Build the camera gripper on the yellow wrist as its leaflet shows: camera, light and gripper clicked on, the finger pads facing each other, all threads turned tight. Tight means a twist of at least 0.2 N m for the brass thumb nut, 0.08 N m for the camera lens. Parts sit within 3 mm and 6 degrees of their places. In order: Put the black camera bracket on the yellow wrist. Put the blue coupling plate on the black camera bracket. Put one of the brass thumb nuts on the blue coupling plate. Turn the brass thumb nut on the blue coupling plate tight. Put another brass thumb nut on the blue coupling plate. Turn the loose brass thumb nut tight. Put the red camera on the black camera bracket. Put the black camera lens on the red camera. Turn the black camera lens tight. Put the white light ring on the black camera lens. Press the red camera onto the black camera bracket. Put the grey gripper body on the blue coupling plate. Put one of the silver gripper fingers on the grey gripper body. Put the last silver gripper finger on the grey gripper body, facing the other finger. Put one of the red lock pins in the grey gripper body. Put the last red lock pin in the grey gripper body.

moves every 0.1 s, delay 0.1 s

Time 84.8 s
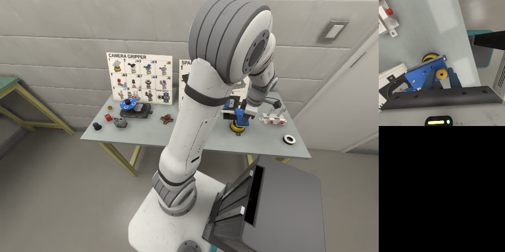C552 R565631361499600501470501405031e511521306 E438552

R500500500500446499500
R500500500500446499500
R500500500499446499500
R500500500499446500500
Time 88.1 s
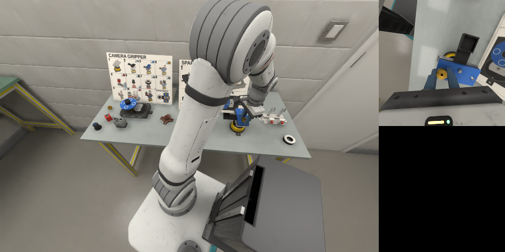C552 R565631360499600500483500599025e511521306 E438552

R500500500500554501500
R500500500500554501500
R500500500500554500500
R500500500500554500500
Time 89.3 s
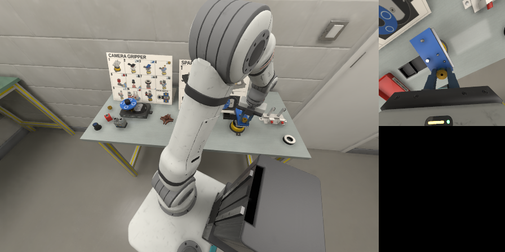C552 R565631360500600500582500443025e511521306 E438552

R499499500500554501500
R499499500500554501500
R499499500501555501500
R499499500501555501500
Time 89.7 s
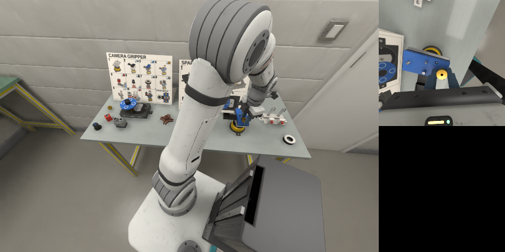C552 R565631360500600500519500402025e511521306 E438552

R499499500501554501500
R499499500500554501500
R499499500500554500500
R499499500500554500500
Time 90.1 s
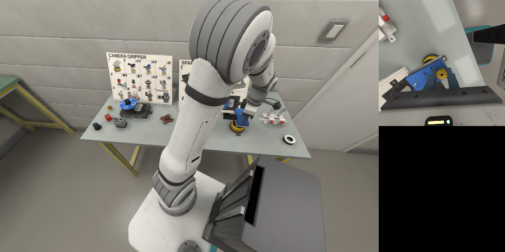C552 R565631360499600500444500417025e511521306 E438552

R499499500501554501500
R499499500501555501500
R499499500500555500500
R499499500500554500500
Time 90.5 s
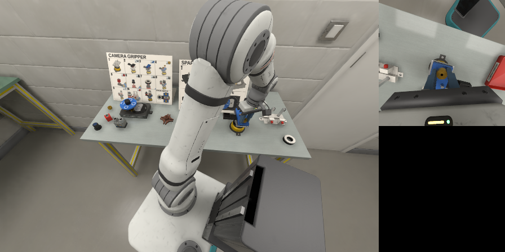C552 R565631360499600501402499481025e511521306 E438552

R499499500500554501500
R499499500500542501500
R499499500500522500500
hold
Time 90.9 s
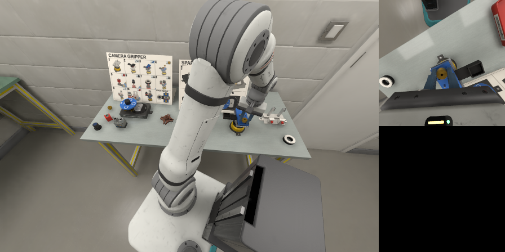C552 R565631360500600500411499546025e511521306 E438552

hold
hold
R500499500500500501510
R500499500500500501507
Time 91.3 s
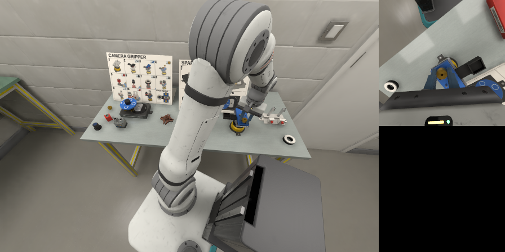C552 R565631360500600500417500556025e511521306 E438552

hold
R499499500500499500500
hold
R500500500
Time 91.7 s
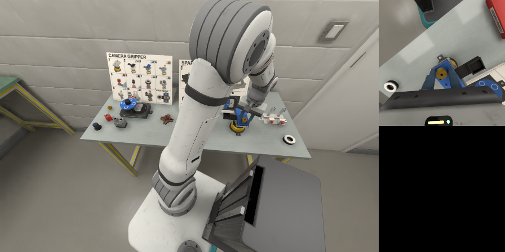C552 R565631360499600500417499555032e511521306 E438552

R500500500500488500500
R500500500500468500500
R500500500500452500500
R500500500500447500500
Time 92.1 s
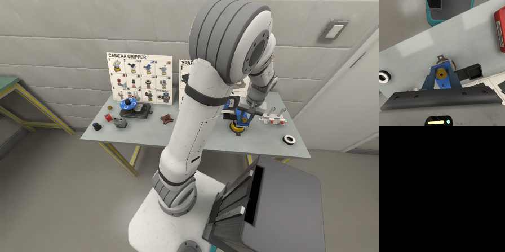C552 R565631360499600500404499529032e511521306 E438552

R500500500500446500500
R500500500500446499500
R500500500500446499500
R500499500500446500500
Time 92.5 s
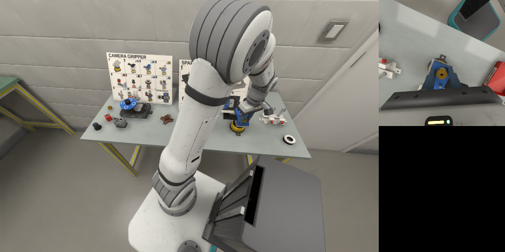C552 R565631360500600500412500453032e511521306 E438552

R500499500500446500500
R500500500500446500500
R500500500500445500500
R500500500500445500500
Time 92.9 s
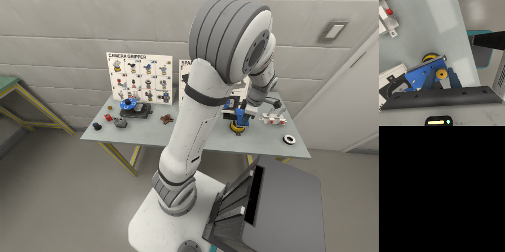C552 R565631360499600500470500405032e511521306 E438552

R500500500500446500500
R500500500500446499500
R500500500500446499500
R499500500500446500500
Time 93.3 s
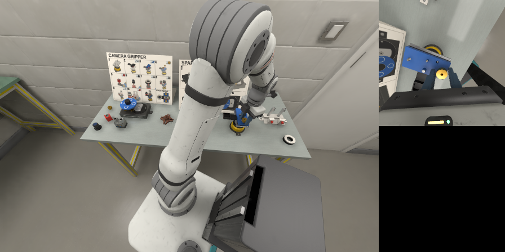C552 R565631360500600501547501412032e511521306 E438552

R500500500500446500500
R500500500500446499500
R500499500500446499500
R500499500500446500500
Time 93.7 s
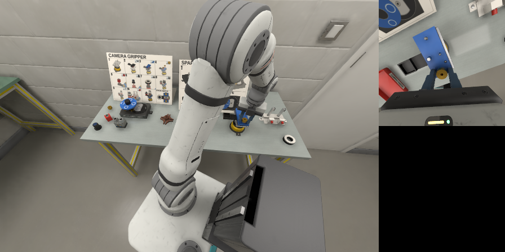C552 R565631360499600501595501470032e511521306 E438552

R500500500500446500500
R500500500500446499500
R500500500500445499500
R500500500500445499500
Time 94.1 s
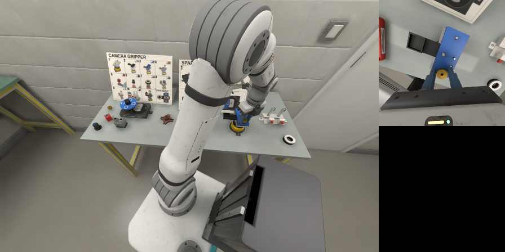C552 R565631360499600501589500546032e511521306 E438552

R500500500500446499500
R499500500500446499500
R500500500500446500500
R500500500500446500500
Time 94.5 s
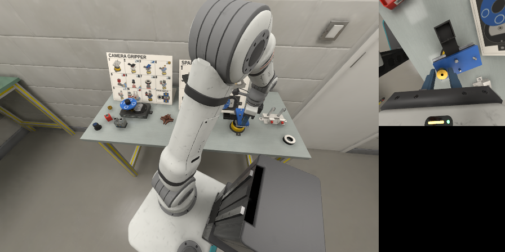C552 R565631360499600501531500595032e511521306 E438552

R500499500500446499500
R500499500500446499500
R500500500500458500500
R500500500500478500500
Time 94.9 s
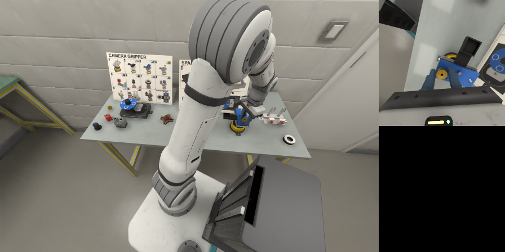C552 R565631360499600500456499590032e511521306 E438552

hold
hold
R500500500500501500487
hold
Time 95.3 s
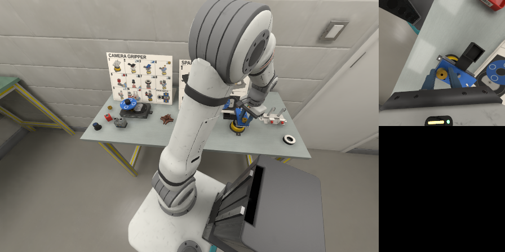C552 R565631360499600501446499584032e511521306 E438552

R500500500500500500500
hold
R500500500500512500500
R500500500500532500492
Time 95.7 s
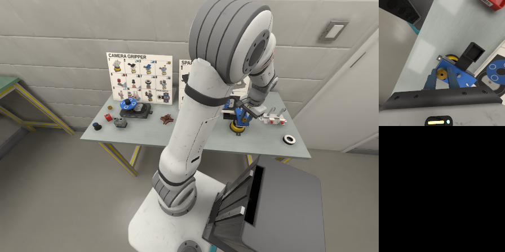C552 R565631360499600501448499585025e511521306 E438552

R500500500500548500500
R500500500500553501500
R500500500500554501500
R500500500500554501500
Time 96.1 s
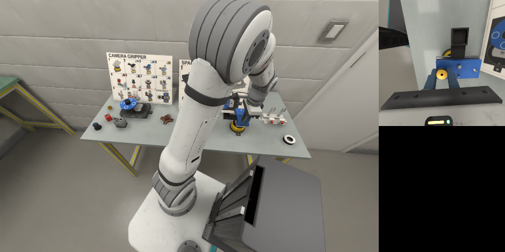C552 R565631360499600500512500599025e511521306 E438552

R500500500500554500500
R500500500500555500500
R500500500500555501500
R500500500500554501500
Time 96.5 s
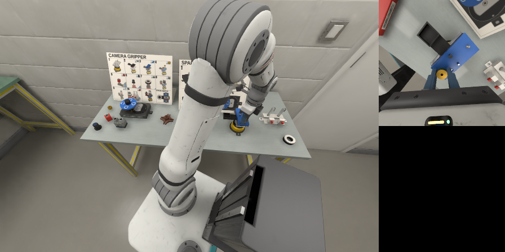C552 R565631361500600500579500562025e511521306 E438552

R500500500500554501500
R500500500500554500500
R500500499500554500500
R499500499500554501500
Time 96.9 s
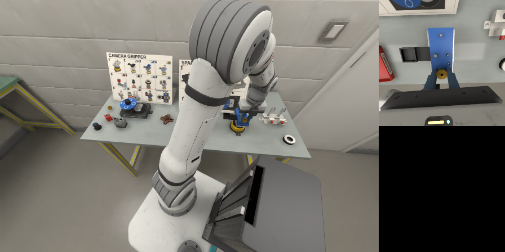C552 R565631361500600500599500489025e511521306 E438552

R499500500500554501500
R499500500500554501500
R499500500500554501500
R499500500500555501500
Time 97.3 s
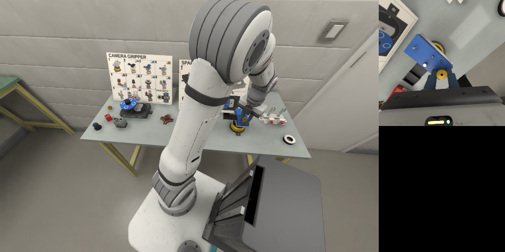C552 R565631361500600500563500422025e511521306 E438552

R499500500500555501500
R499500500501554501500
R499500500501554501500
R499499500500554500500
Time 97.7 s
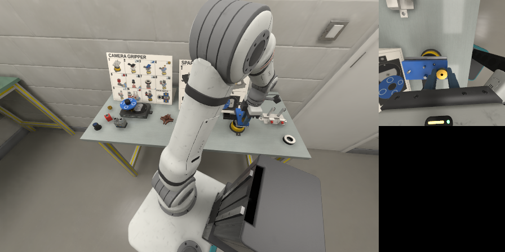C552 R565631360499600500499500400025e511521306 E438552

R499499500500554500500
R499499500500554500500
R499499500501554501500
R499499500501554501500
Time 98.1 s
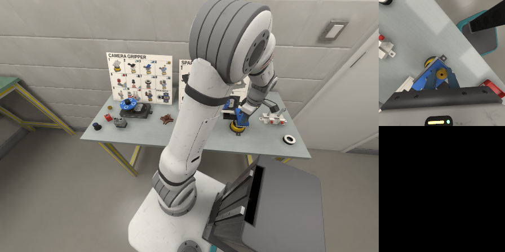C552 R565631360500600500423500437025e511521306 E438552

R499499501500555500500
R499499500500555500500
R499499501500554500500
R499499501500554501500
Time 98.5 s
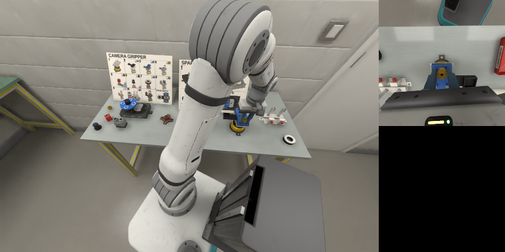C552 R565631360500600500401500510025e511521306 E438552

R500499501500542501500
R500499500501522500500
hold
hold
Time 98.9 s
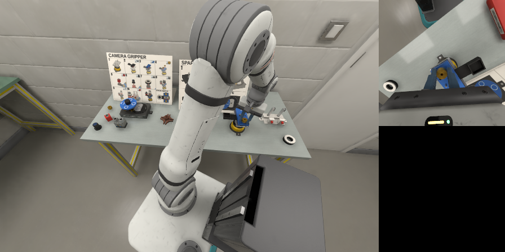C552 R565631360499600500416499555025e511521306 E438552

R500499500500500500510
R500499500500500500507
hold
hold
R499500500499496500500
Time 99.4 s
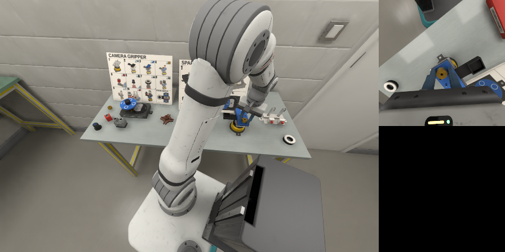C552 R565631360499600501417499555030e511521306 E438552

R499500500499478500500
R500500500500459500500
R500500500500448500500
R500500500500446500500
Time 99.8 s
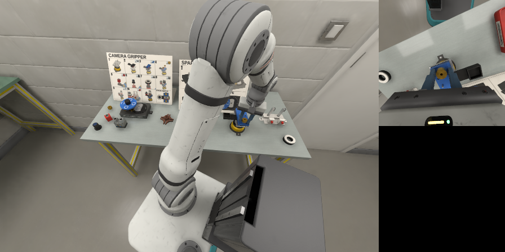C552 R565631360499600500404499528032e511521306 E438552

R500500500500446500500
R500500500500446500500
R500500500500446499500
R500500500500446499500
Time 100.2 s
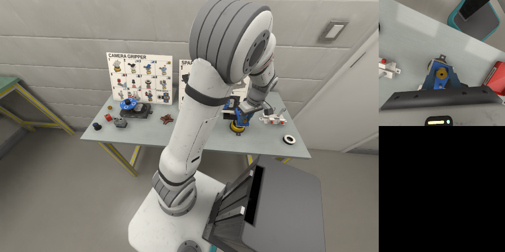C552 R565631360499600500412499453032e511521306 E438552

R500500500500446500500
R500500500500446500500
R500500500500446500500
R499499500500445500500
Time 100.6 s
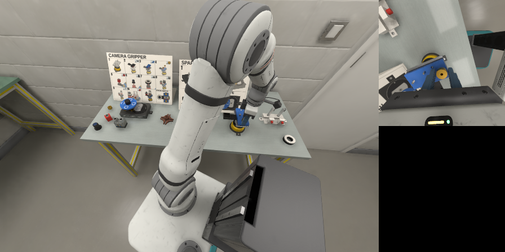C552 R565631360499600500470500404032e511521306 E438552

R500499500500445500500
R500500500500446500500
R500500500500446499500
R500500500500446499500
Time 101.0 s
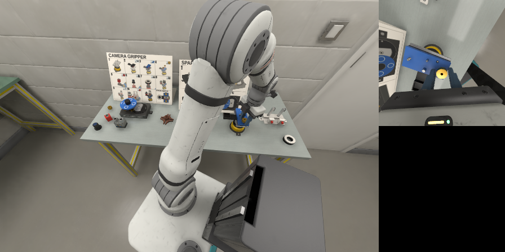C552 R565631360499600500538501408032e511521306 E438552

R500500500500446499500
R500500500500446500500
R500500500500446500500
R500500500500446499500
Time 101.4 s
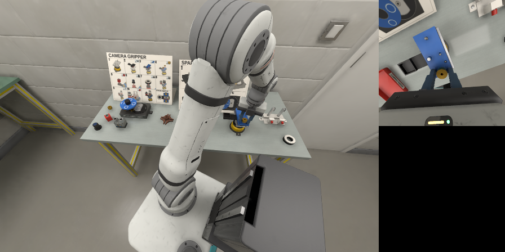C552 R565631360499600501592501461032e511521306 E438552

R500500500500446499500
R500499500500446499500
R500499500500446500500
R500500500500446500500
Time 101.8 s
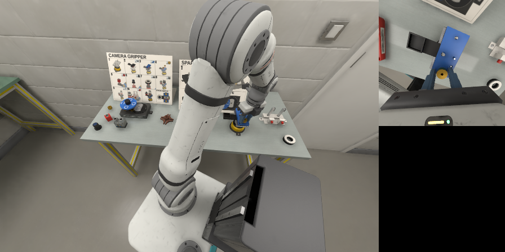C552 R565631360499600501593500537032e511521306 E438552

R500500500500446499500
R500500500500446499500
R499500500500445499500
R500500500500445499500
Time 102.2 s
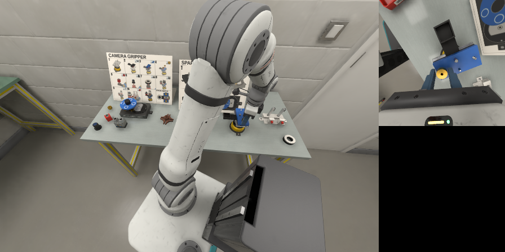C552 R565631360499600501531500595032e511521306 E438552

R500500500500446500500
R500500500500450500500
R500500501500468500500
R500499500500487500500
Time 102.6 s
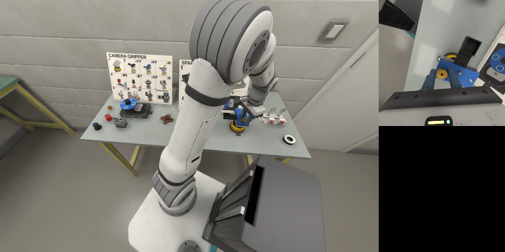C552 R565631360499600500464499593032e511521306 E438552

hold
R500500500500500500487
hold
hold
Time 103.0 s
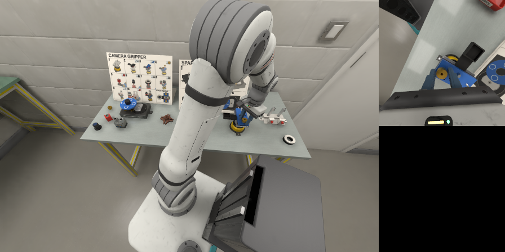C552 R565631361499600500446499584032e511521306 E438552

hold
hold
hold
R500500500500504500492
R500500500500522500500
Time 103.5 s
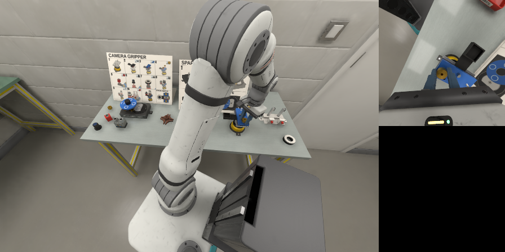C552 R565631360499600500446499584025e511521306 E438552

R500500500500542500500
R500500500500552500500
R500500500500554500500
R500500500500554500500
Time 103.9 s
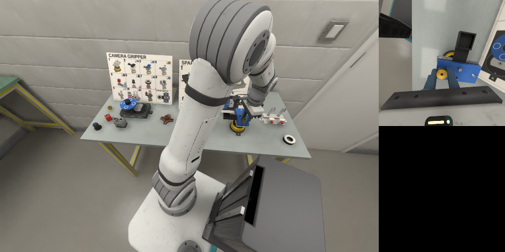C552 R565631360499600500493500600025e511521306 E438552

R500500500500554501500
R500500500500554501500
R500500500500554500500
R500500500500554500500
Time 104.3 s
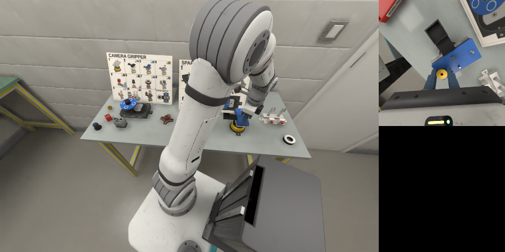C552 R565631360499600500565500576025e511521306 E438552

R500500500500554500500
R499500500500554501500
R499500500500554501500
R499500500500555501500
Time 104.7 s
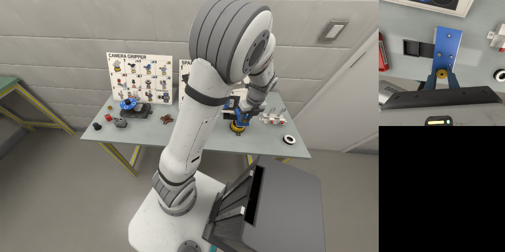C552 R565631360500600500600500508025e511521306 E438552

R499500500500555501500
R499499500500554501500
R499499500500554501500
R499499500501554501500
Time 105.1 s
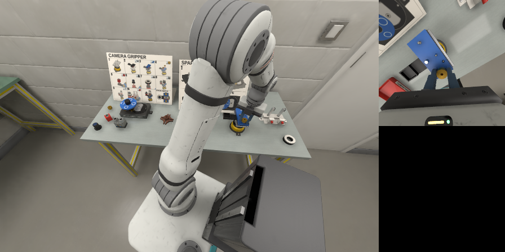C552 R565631360500600500582500443025e511521306 E438552

R499499500501554501500
R499499500500554501500
R499499500500555501500
R499499500500555500500
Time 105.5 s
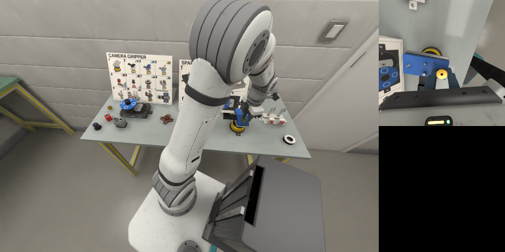C552 R565631360499600500509500400025e511521306 E438552

R499499500500554500500
R499499500501554500500
R499499500501554501500
R499499500501554501500
